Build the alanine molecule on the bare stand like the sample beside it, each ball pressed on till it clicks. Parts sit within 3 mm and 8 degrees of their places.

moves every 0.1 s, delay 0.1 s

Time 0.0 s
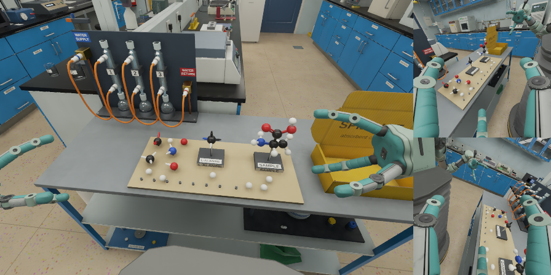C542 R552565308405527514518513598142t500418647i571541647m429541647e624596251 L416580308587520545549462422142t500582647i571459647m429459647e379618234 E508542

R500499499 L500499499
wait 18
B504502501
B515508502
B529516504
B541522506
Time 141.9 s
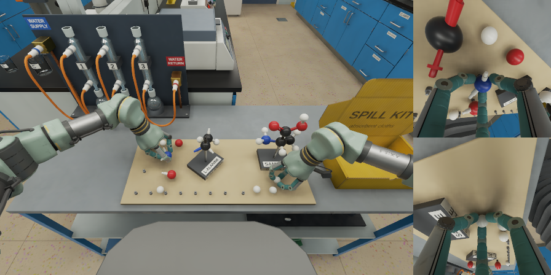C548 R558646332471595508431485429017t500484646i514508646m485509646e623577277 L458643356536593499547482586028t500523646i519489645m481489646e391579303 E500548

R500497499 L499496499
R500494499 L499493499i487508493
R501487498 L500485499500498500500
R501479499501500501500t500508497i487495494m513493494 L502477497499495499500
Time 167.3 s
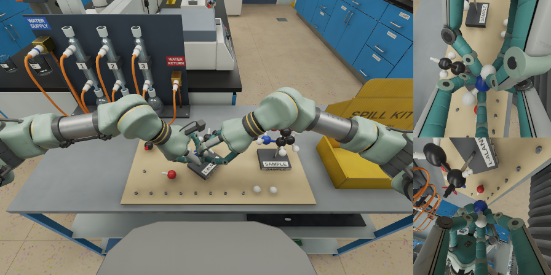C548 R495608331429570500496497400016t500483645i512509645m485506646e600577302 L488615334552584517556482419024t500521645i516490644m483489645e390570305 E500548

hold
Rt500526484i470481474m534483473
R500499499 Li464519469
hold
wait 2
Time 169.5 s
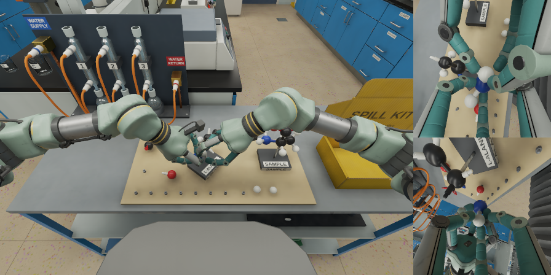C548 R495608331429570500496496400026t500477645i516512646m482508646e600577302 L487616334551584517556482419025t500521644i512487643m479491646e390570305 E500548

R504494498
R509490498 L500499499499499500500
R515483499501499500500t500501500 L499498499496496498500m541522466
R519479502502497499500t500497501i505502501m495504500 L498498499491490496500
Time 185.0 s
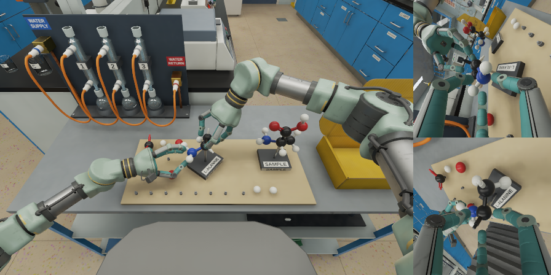C548 R498614351454587484570525433045t500469646i527515646m473515647e580561316 L474625342592513538524557422040t500528645i521484645m474486647e378607264 E500548

R531443484504504496500t500507498i491495497m509495497 L460455503526510532500i504500501
R537443479506505495500t500501500i499500500m501499500 L465453505529513536500e471435517
R541445476506505494500t500506498i492496497m508495497 L472455506530516538500e481442518
R546454472507506493500t500499501i502502501m497501501 L482462506530520538500
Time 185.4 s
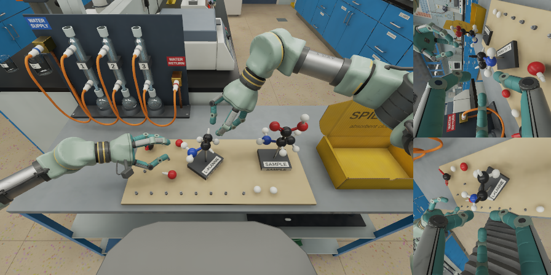C548 R509593346458590491568525431034t500474645i521512645m479512645e594546311 L459611343587535534489582443048t500532646i527484646m472484646e364582268 E500548

R550466470508507492500 L492468507529523538500
R553488468508508492500i504502502 L505476507527526537500
R553509468508508492500 L517484507525528536500
R549530471508507492500 L531493507523530535500
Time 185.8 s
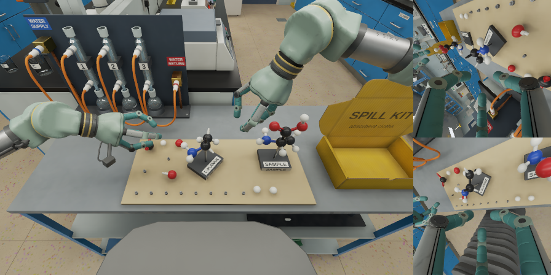C548 R523584338464593501565526429036t500474646i522513646m477513646e605539303 L456602345576557530448582476048t500532646i527484646m472484646e364572276 E500548

R544544474507506493500 L542500507521532534500
R538555477506505494500 L553507506519534533500
R533560479506505495500 L559513506516535531500
R530563480505504496500 L562517505513534529500e570475562
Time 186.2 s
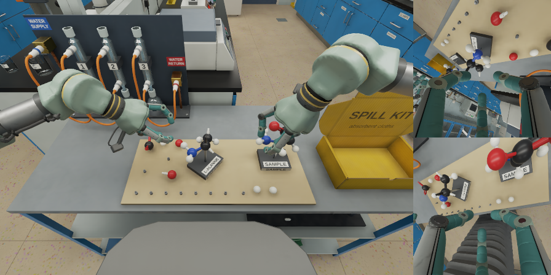C548 R539596330473595512561527426037t500473646i523513647m477513646e618545292 L467602348559578522419556520048t500532646i527484646m472484646e376565294 E500548

R528564482505504496500 L561518504511532526500e575476555
R526563483505504496500 L551515503508526520500e565481541
R523560484505504496500 L539512501505520514500e551486528
R518550486504503497500 L522507500503512508500e533492516
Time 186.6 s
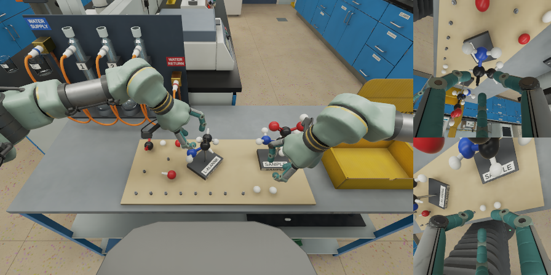C548 R548618324478596519559528425037t500473646i523513647m477513646e624555282 L487609349539591515421525557048t500532646i527484646m472484646e399557313 E500548

R512537489503502498500
R507521494
hold
L499499499
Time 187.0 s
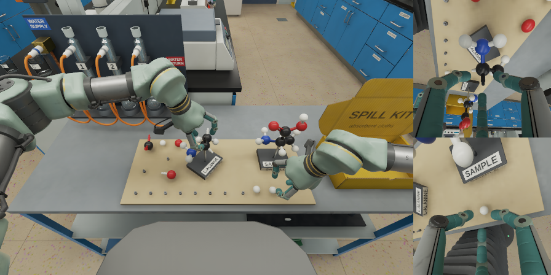C548 R554633321481595523558530424037t500473646i523513647m477513646e627562277 L492611349534593513426518565048t500532646i527484646m472484646e406555317 E500548

hold
hold
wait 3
R497498499 L498499499
hold
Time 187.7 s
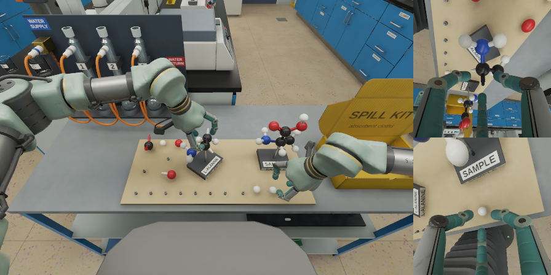C548 R554634321481595523558530424037t500473646i523513647m477513646e627562277 L492611349534593513426518565048t500532646i527484646m472484646e406555317 E500548

R497498500 L498499499
hold
hold
hold
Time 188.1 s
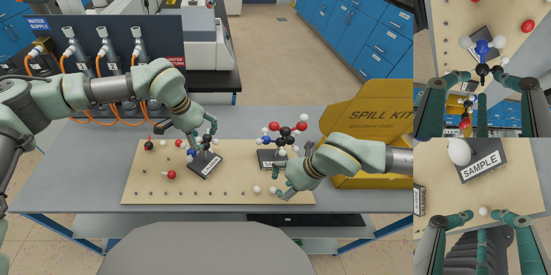C548 R554634321481595523558530424037t500473646i523513647m477513646e627562277 L492611350534593513426518565048t500532646i527484646m472484646e406555316 E500548

R498503499t500501500i499499500m501500500 L499504499500499500500
R497509499500500499500i497498499m502499500 L500511500
R495517499t500506498i491495497m508496497 L501521501
R494523500500499499500t500501500i498499500m502499500 L502526501500499499500
R494525500t500506498i493496497m507496497 L502524501
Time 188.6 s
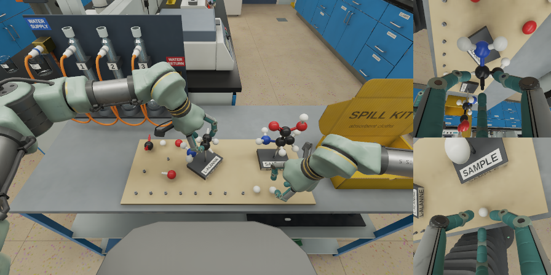C548 R553636321482596523558529424031t500476646i520511645m479512646e626564278 L492614350534593513426518565048t500532646i527484646m472484646e406557317 E500548

R495523501t500498502i504502502m497502502 L502518500
R497518501 L501509500
R498513500t500497501i505503502
L499500499
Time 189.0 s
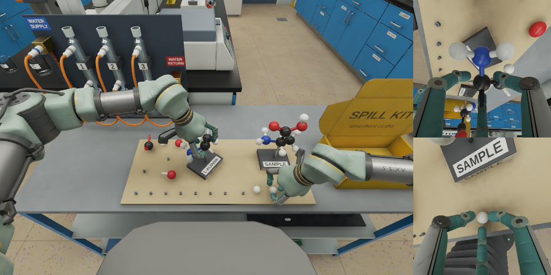C548 R552644321482596523559529424030t500476647i519511646m480512646e624569280 L493621350535593514426519564048t500532646i527484646m472484646e407562316 E500548

hold
R499501499
Rt500504500i497499500m503498500 Lt500497500i497502500m503502500
Ri496498500 Lt500489500i491506500m510506500
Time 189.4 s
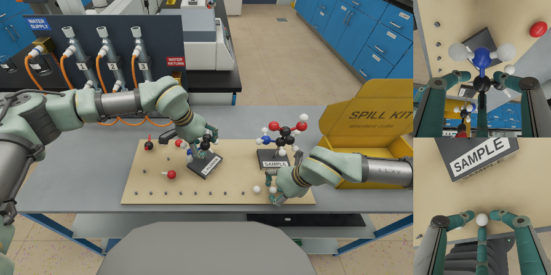C548 R551646322482596523559529425032t500476646i521512646m479512646e623570280 L493622351535593514426519564048t500532646i527484646m472484646e407562316 E500548

Rt500504500m504498500 Lt500489500i490506500
Rt500504500i496498500m504498500 Lt500498500i499501500m502501500
Rt500504500i496498500m504498500 Lt500498499i496502498m505503498
Rt500504500i496498500m504498500 Lt500494497i491505495m510506495
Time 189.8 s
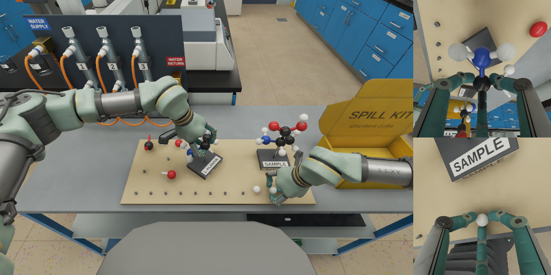C548 R551646322482596523559529424023t500481646i518510646m482510646e623570280 L493622351535593514426519564034t500524647i521488647m478487647e407562316 E500548

Rt500504500i496498500m504498500 Li491505496m509505496
Rt500502499i497499499m503499499 Lt500493497i491505496m510506495
Rt500507496i490495495m509495495 Li490505496m511506495
Rt500512494i484492491m515491491 Lt500493497
Rt500513493i483491490m517491490 Li489506495m512506495
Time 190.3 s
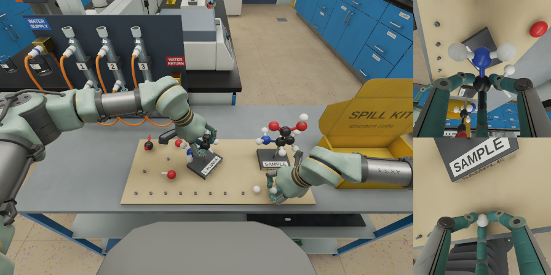C548 R551646322482596523559529425018t500484646i516509646m485508646e623570280 L493622350535593514426519564030t500522645i520489645m479488646e407562316 E500548

Lt500493497
Ri484491491m516491491 Lt500492497i488506495m512507494
Rt500512494 Lm513507494
R499499499
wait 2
Lt500484492i478512487m523513487
Lt500474485i467519476m534520475
Lt500471483i464520472m537521471
Lt500472483
hold
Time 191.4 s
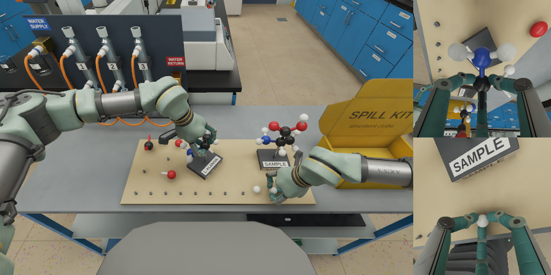C548 R551646322482596523559529424017t500484646i516509646m485508646e623570280 L493622350535593514426519564028t500521645i519489645m480488645e407562316 E500548

hold
R499495498
R499490498
R498483498500502502500
R496477499499506505500
R488474500497513512500
